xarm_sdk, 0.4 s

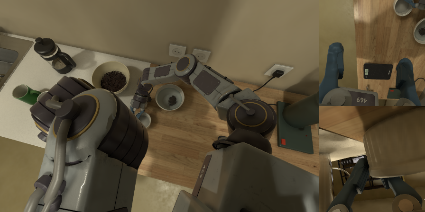R 398 -200 42, -7 83 -56, -100 -8 0, 4. L 306 -60 438, 0 0 -100, 0 -100 0, 72. Base. Camera 185 -50 789, 16 -32 -93, -90 -44 0
right.set_servo_cartesian([397.6, -199.7, 42.3, -179.5, 56.1, -84.8])
right.set_gripper_position(42)
left.set_servo_cartesian([305.5, -60.3, 438.1, -179.9, 0.0, 0.0])
left.set_gripper_position(850)
base.move(0.0, 0.0, 0.0)

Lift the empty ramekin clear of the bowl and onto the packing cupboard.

right.set_servo_cartesian([397.5, -201.1, 40.4, -179.7, 56.0, -85.0])
right.set_gripper_position(1)
left.set_servo_cartesian([305.6, -60.3, 438.1, -180.0, 0.0, 0.0])
